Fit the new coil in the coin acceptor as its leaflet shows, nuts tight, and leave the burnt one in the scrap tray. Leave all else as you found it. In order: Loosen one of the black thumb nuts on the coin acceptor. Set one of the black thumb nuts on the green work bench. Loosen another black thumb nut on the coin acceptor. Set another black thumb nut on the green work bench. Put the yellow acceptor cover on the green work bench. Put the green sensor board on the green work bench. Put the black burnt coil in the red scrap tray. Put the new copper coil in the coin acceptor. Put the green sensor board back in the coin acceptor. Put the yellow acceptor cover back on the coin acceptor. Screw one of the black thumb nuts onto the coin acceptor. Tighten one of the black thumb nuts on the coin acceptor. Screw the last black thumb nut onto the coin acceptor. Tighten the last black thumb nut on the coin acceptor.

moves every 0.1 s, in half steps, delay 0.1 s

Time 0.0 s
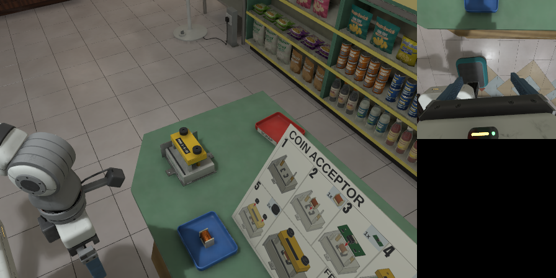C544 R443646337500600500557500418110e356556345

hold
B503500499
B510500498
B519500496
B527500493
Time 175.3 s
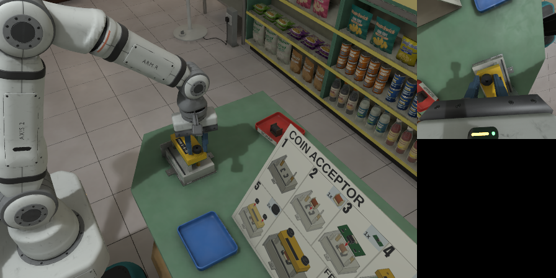C544 R488676428501600501410501457031e424561391

R500500500500390500500
R500500500499390498500
R500500500499390498500
R500500500498388501500
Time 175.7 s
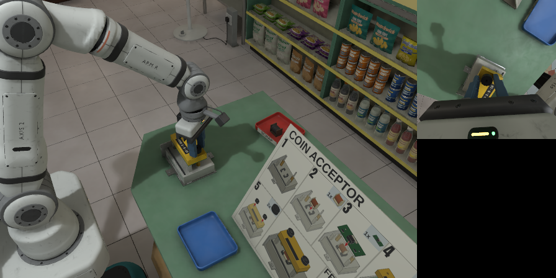C544 R489676428501600501461501408031e424561391

R500500500498388501500
R500500500499390498500
R499500498499390498500
R499500498500390500500
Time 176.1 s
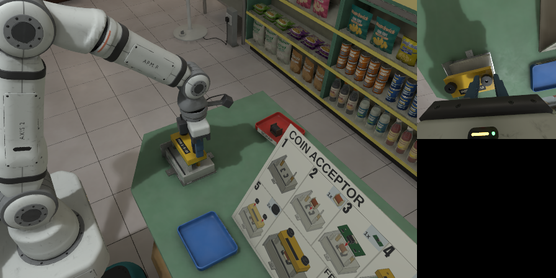C544 R489676428501600500543500410031e424561391

R500500500500390500500
R500498500500390500500
R500498500499390498500
R500500500499390498500
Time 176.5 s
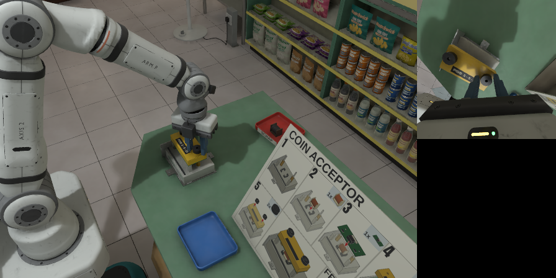C544 R488675428500600501598500481031e424561391

R500500500499390498500
R500500500498390501500
R500500500498390501500
R500500500500388500500
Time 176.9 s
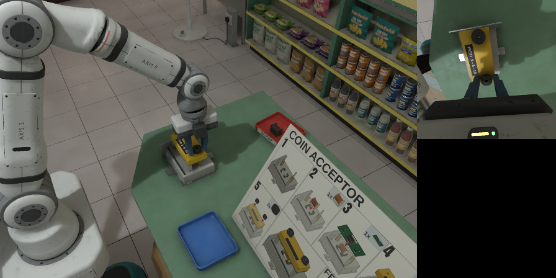C544 R488676428500600500586500551031e424561391

R500500500500388500500
R500500500499390498500
R500500500499390498500
R499498498500398500500
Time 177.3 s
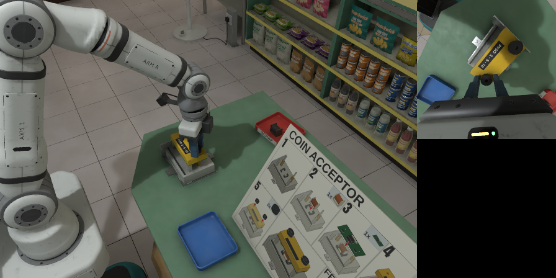C544 R489676428501600500509500600031e424561391

R500498500500436500500
hold
R500500500500496500500
hold
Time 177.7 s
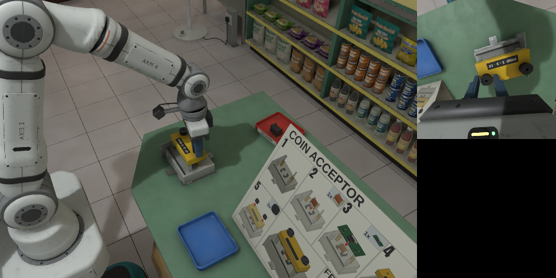C544 R489676428501600500471500596031e424561391

hold
R500500500500548500488
R500500500501594502500
R500500500503610500500
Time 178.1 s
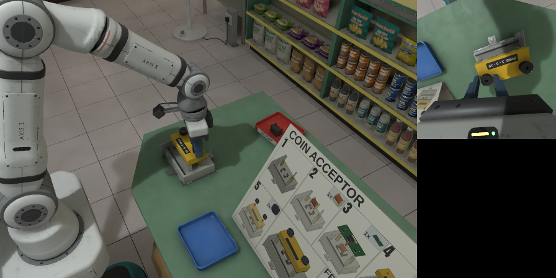C544 R489676428500600500484500599031e424561391

R500500500500610500500
R498500501500610500500
R498500501500610500500
R498500501500610500493
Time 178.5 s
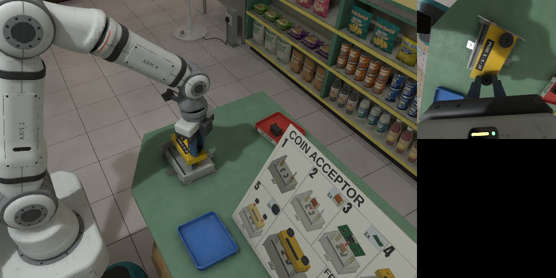C544 R489676428500600500562499578025e424561391

R498500501500610500504
R498500501500612500500
R500500503503612500500
R501500502503610500500
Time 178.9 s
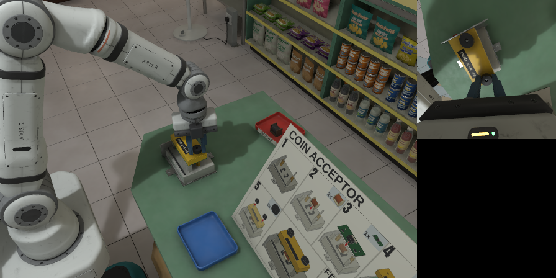C544 R488676428500600500600500507024e424561391

R501500502500610500500
R501500502500610500500
R501500502503610500500
R501500502503610500500
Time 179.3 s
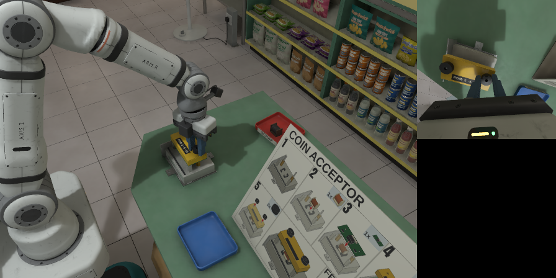C544 R488676428500600500564500424024e424561391

R501500502502612499500
R501500502502612499500
R503500500503610500500
R503500500503610500500
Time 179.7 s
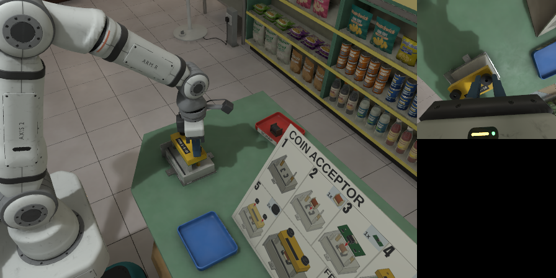C544 R488676428500600500486500401024e424561391

R502500499502610499500
R502500499502610499500
R502500499502612499500
R502500499500612500500
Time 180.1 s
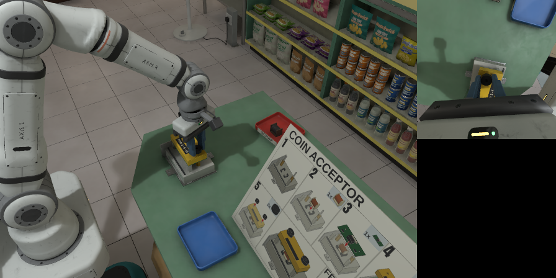C544 R488676428500600500418500443024e424561391

R502500499500610500500
R502500499500610500500
R502500499502610499500
R500500500502610499500
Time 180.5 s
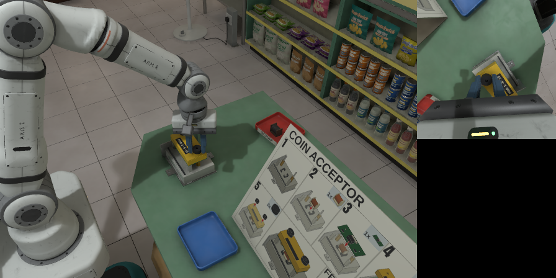C544 R488676428500600500401500513024e424561391

R499500498500596500510
R499500498500520500507
R499500498500436500500
R500498500500396500500
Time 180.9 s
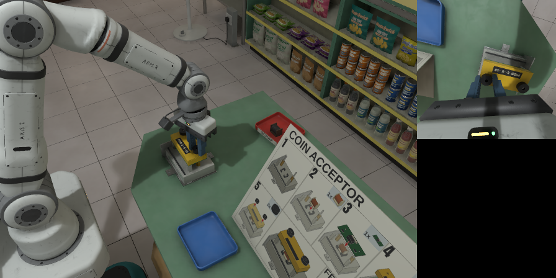C544 R488676428501600500422500563030e424561391

R501498502500390500500
R500500500500390500500
R499500498499388498500
R500500500499388498500
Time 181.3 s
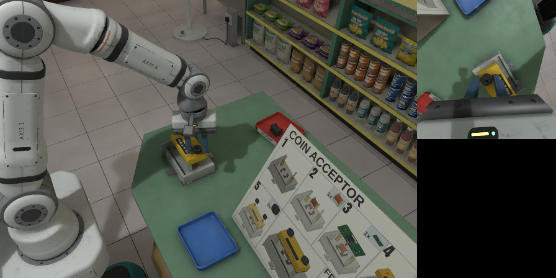C544 R488676428500600501401500488031e424561391

R500500500500390500500
R500500500498390501500
R500500500498390501500
R500500500500390500500
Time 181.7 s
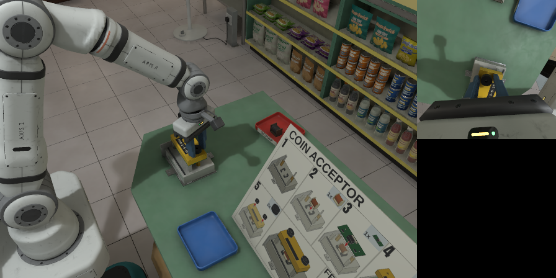C544 R488676428500600500452500412031e424561391

R500500500500390500500
R500498500499390498500
R500498500499390498500
R500500500500390500500
